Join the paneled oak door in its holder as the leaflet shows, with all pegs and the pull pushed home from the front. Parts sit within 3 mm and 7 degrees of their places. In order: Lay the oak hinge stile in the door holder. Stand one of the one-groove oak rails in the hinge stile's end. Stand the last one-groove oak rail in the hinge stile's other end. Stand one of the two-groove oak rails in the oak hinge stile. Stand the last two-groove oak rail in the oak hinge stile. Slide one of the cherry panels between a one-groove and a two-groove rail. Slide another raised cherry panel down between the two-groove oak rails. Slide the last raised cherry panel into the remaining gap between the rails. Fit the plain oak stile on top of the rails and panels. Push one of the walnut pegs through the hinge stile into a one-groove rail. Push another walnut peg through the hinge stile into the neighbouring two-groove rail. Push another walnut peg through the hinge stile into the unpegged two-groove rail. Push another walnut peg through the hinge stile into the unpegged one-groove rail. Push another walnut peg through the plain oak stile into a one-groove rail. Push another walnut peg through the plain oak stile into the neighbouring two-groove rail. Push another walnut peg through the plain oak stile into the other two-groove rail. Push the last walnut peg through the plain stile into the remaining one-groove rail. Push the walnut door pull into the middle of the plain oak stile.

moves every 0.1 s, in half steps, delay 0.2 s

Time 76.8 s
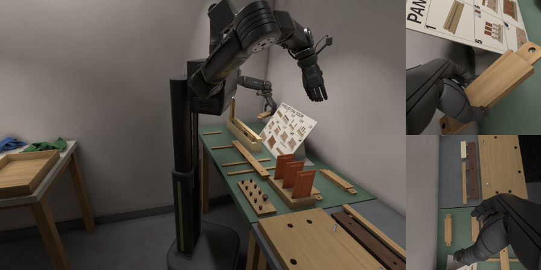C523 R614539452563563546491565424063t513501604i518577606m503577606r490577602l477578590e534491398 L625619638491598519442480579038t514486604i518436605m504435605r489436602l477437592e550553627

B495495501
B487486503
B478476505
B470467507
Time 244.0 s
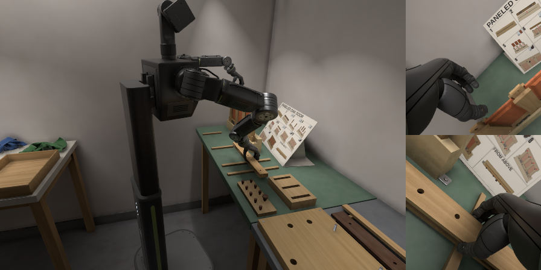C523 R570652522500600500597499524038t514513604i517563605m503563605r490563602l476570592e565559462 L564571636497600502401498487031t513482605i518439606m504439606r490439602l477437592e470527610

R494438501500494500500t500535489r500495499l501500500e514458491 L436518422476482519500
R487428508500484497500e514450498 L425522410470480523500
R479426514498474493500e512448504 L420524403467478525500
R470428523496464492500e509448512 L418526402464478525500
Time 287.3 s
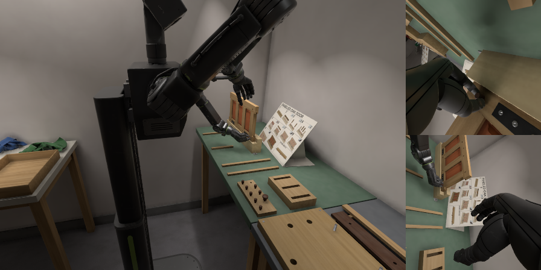C523 R544554470530595496540491591063t513502604i518577605m503577605r489577602l477578590e536481383 L574637564597506521483458589004t513472604i513450606m505462553r491464547l482465543e487563556

L497498498t500503500i500498499
Lt499507500i499493499m500500501r500501501l500500501
Lt499514500i499487499m500500502r500501504l500501503
Lm500501506r500501503
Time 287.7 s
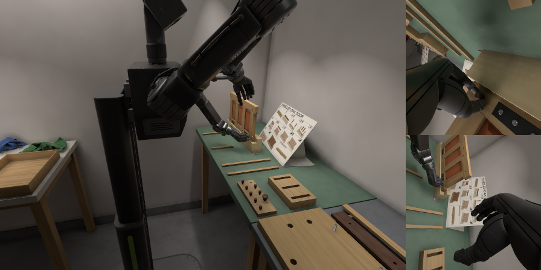C523 R544554470530595496540491591063t513502604i518577605m503577605r489577602l477578590e536481383 L574637564598506521483458589008t513475604i513448605m505462553r491464547l482465543e487563556

Li500493500m500500505r500501506l501502504
Lt500505500m500500505r500501504l501501503
Lt500501501m500500504r500501504l501501503
L495498496m500501504r500500502
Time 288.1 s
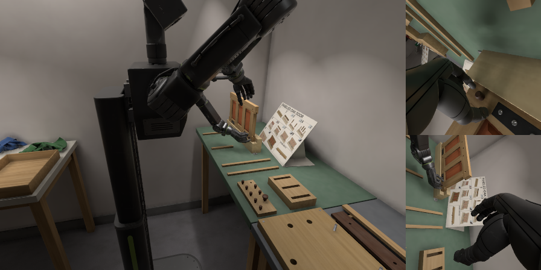C523 R544554470530595496540491591063t513502604i518577605m503577605r489577602l477578590e536481383 L574637564598506521483458589025t513487604i513437605m505463558r491466553l482467548e487563556

L491498496t500499500
L483498492t500494500i500504500r500500501l500500501
L470496487
L463496473496496505500t500495500i500504500
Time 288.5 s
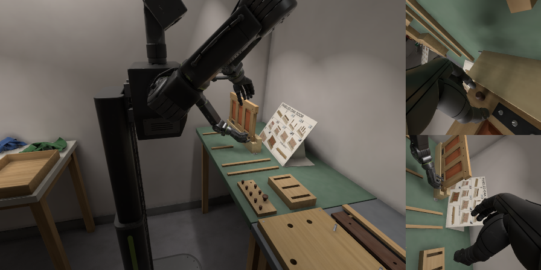C523 R544554470530595496540491591063t513502604i518577605m503577605r489577602l477578590e536481383 L573638564597506521483458589023t513486604i513437605m505464562r491466555l482467549e486562557

L464494451490492513500t500496500i500503500
L472494427482488521500t500496500i500503500
L482492407477484528500t500499500i500501500
L490490396475482531500t500498500i500502500
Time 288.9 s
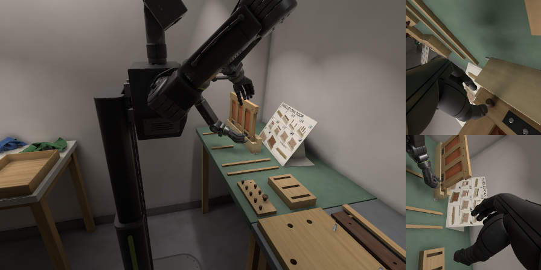C523 R544554470530595496540491591063t513502604i518577605m503577605r489577602l477578590e536481383 L567638558596513525482461590015t513480605i513442605m506464562r492466555l482467550e480559561

L495490389474482535500t500499500i500500501e492488507
L496492388474482535500t500499500e499496502
L496490385471482536500i500499500e511494498
L494490384469482535500e532484494
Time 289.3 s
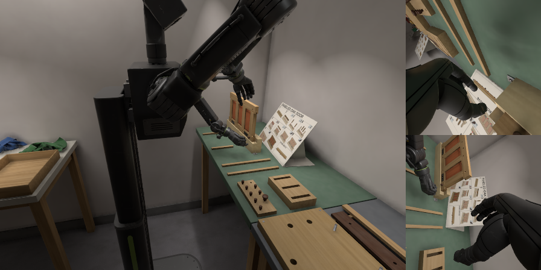C523 R544554470530595496540491591063t513502604i518577605m503577605r489577602l477578590e536481383 L567637542588534532477470593014t513479605i513442606m506464562r492466555l482467550e478556562

L495490386469484535500
L495492389471482536500t500501500
L496494392473480537500
L496494392474480538500
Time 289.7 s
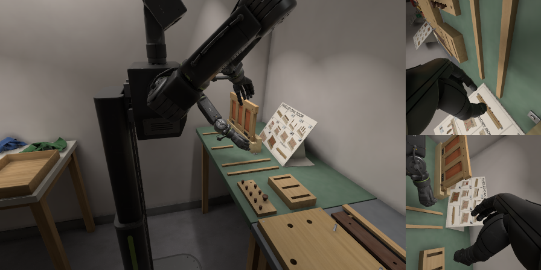C523 R544554470530595496540491591063t513502604i518577605m503577605r489577602l477578590e536481383 L566637523576555533472482594014t513479605i513442605m506464562r492466555l482467550e485553561

L496494392473480540500
L496494392473480540500e579476454
L496494395473478537500e574478450
L496494395474480535500
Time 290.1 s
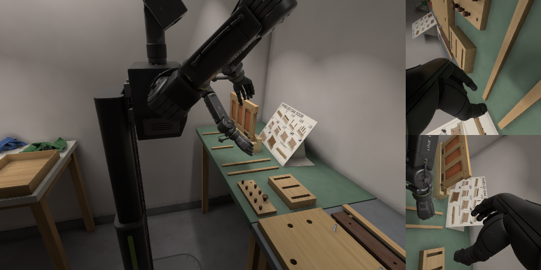C523 R544554470530595496540491591063t513502604i518577605m503577605r489577602l477578590e535481384 L565637506559575531465489593015t513480605i513442605m506464562r492466555l482467550e499547555

L497494393474480535500
L497494393473480537500
L499494394473480537500
L499494394472478534500
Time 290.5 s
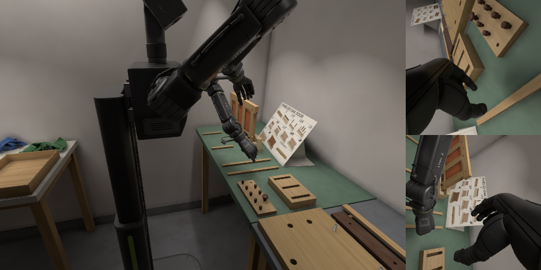C523 R544554470530595496540491591063t513502604i518577605m503577605r489577602l477578590e536481384 L564637489539589524455495589015t513480605i513442605m506464562r492466555l482467550e510544546

L498494396472478534500
L498496396472480534500
L498496396472480534500e551490421
L498504406475482531500e544498423
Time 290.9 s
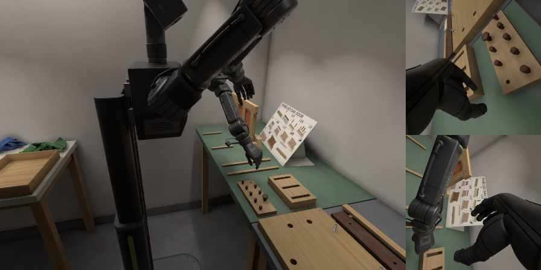C523 R544554470530595496540491591063t513502604i518577605m503577605r489577602l477578590e536481384 L564636471518598513445499584015t513480605i513442605m506464562r492466555l482467550e519543535

L498516426481486526500e532512437
L497528450487490518500e518526456
L497532473e507534473
L497526490e502526487
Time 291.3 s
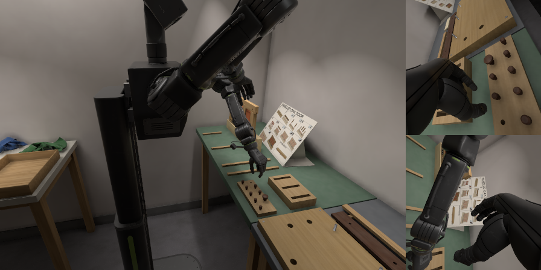C523 R544554470530595496540491591063t513502604i518577605m503577605r489577602l477578590e536480384 L563639457501600502438499579015t513480605i513442605m506464562r492466555l482467550e525544525

L498516499e500520493
Le501510496
hold
hold
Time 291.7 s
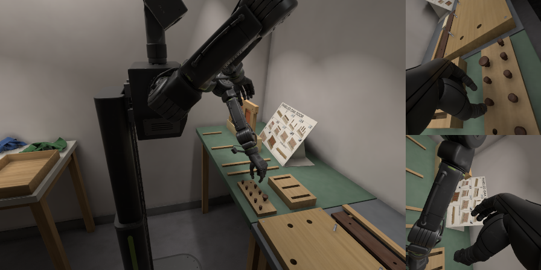C523 R544554470530595496540491591063t513502604i518577605m503577605r489577602l477578590e535481383 L563642456500600500437500578015t513480605i513442605m506464562r492466555l482467550e525547523

hold
hold
L497500500
L496500502
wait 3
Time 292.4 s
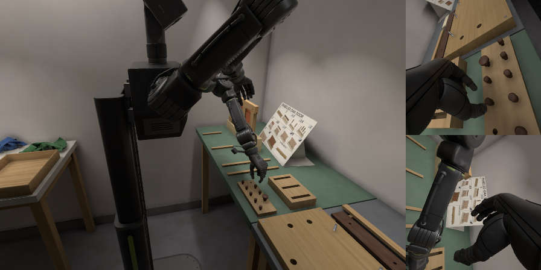C523 R544554470530595496540491591063t513502604i518577605m503577605r489577602l477578590e536481384 L563642456500600500437500578015t513480605i513442605m506464562r492466555l482467550e525547523

L497506500
L497516500
L497528500
L496534499500500497500
L496534499
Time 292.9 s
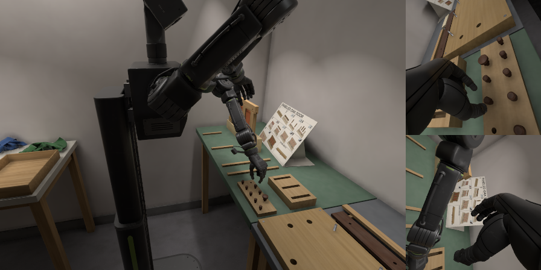C523 R544554470530595496540491591063t513502604i518577605m503577605r489577602l477578590e536481384 L563644457500600500437500578015t513480605i513442605m506464562r492466555l482467550e524549523

L496528499
L497518500
hold
L498502499
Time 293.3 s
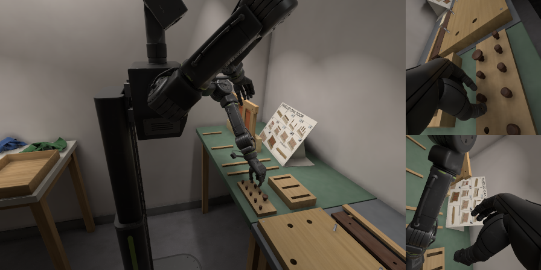C523 R544554470530595496540491591063t513502604i518577605m503577605r489577602l477578590e536481384 L563649457501600500437500578015t513480605i513442605m506464562r492466555l482467550e523555523

Lt500497500i500502500
Lt500495500i500505500
Lt500495500
Lt500495500i500505500
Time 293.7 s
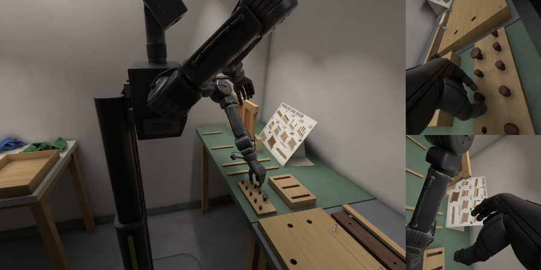C523 R544554470530595496540491591063t513502604i518577605m503577605r489577602l477578590e536481384 L563650456501600500437501578013t513479605i513442605m506464562r492466555l482467550e523555523

Lt500495500i500505500
Lt500496500i500505500
Lt500495500i501505500
Lt500499499i500502499
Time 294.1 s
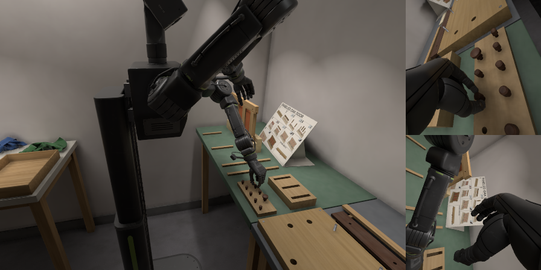C523 R544554470530595496540491591063t513502604i518577605m503577605r489577602l477578590e536481384 L563650456501600500437501578004t513473605i513448606m506464562r492466555l482467550e523555523

Lt500494498i501506498m500500499r500500499l500500499
Lt501490496i502510496m500500497r500500497l501500498
Lt501487496i502511496
Lt501488496i502511496m500500497l501499498
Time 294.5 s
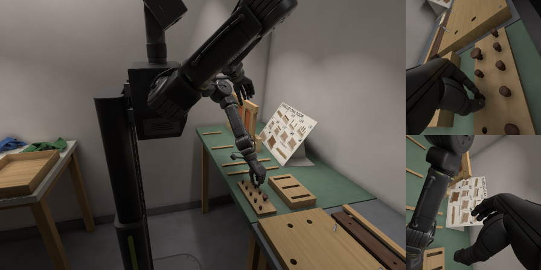C523 R544554470530595496540491591063t513502604i518577605m503577605r489577602l477578590e536481384 L563650456501600500437501578003t513472604i513450605m506463562r492466555l482467550e523555523

Lm500500497r500500498l501500498
Lr500500498
Lm500500497r500500498l500500498
hold
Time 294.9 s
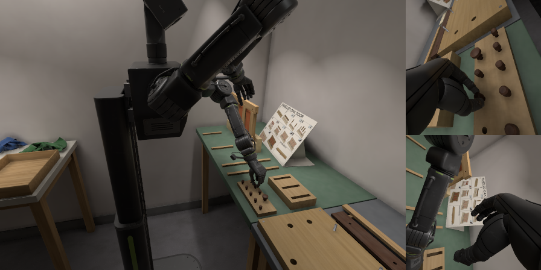C523 R544554470530595496540491591063t513502604i518577605m503577605r489577602l477578590e536481384 L563650456501600500437501578001t513471604i514450605m506463558r492466552l483467547e523555523

Lm500500497r500500498l500500498
L497496500
L497492500
L497486500t502489496m500499498r500499498l500499499
L498478499
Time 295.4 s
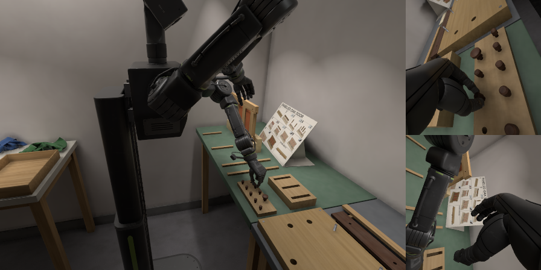C523 R544554470530595496540491591063t513502604i518577605m503577605r489577602l477578590e536481384 L563650457501600500437501578001t513471604i514450605m506463554r492467550l482467545e523555523

L497474500
L497470500
L497466500
L497460498
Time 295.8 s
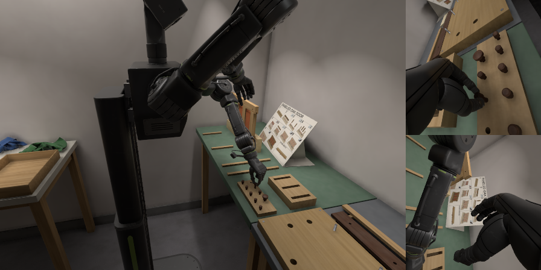C523 R544554470530595496540491591063t513502604i518577605m503577605r489577602l477578590e536481384 L563647457501600500437501578002t513471604i514450605m506462553r492466548l482466544e523552524

L497444498e512440501
L497422498e513422500
L497414500e511414498
L497422500e507420500
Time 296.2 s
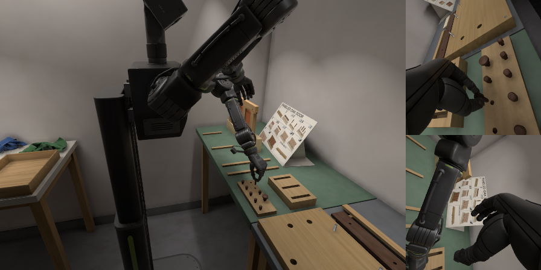C523 R544554470530595496540491591063t513502604i518577605m503577605r489577602l477578590e535481383 L563639457501600500437501578002t513471604i514450605m506462553r492466548l482466544e525544525

L497444500e503446500
L497468500e502468497
Le501486498
hold
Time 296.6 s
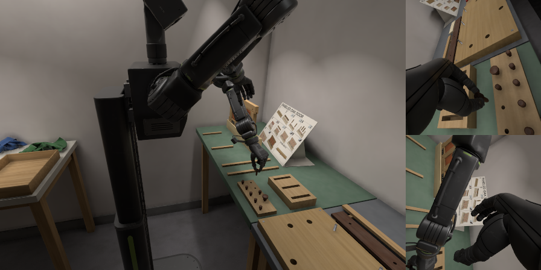C523 R544554470530595496540491591063t513502604i518577605m503577605r489577602l477578590e535481383 L563628457501600500437501578002t513471604i514450605m506462553r492466548l482466544e525534526

hold
hold
B500501500
B502507500
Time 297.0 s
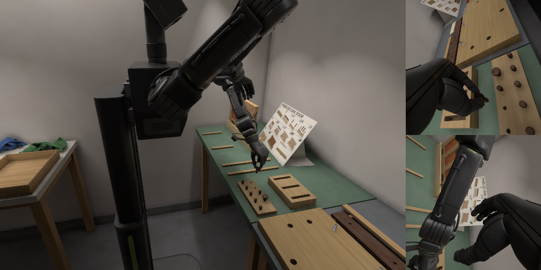C523 R544554470530595496540491591063t513502604i518577605m503577605r489577602l477578590e536480384 L563627457501600500437501578002t513471604i514450605m506462553r492466548l482466544e525533526

B506519501
B511533501
B515544502
B517552502
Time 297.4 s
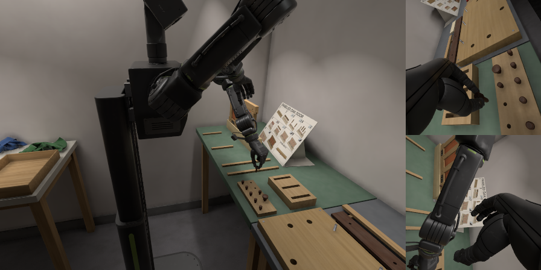C523 R545553478530595497540490591063t513502604i518577605m503577605r489577602l477578590e536481392 L564627465501600501437500578002t513471604i514450605m506462553r492466548l482466544e525533534

Lt503489497r500499499l500499499 B518556503
B518555502
B516549502
B513541502
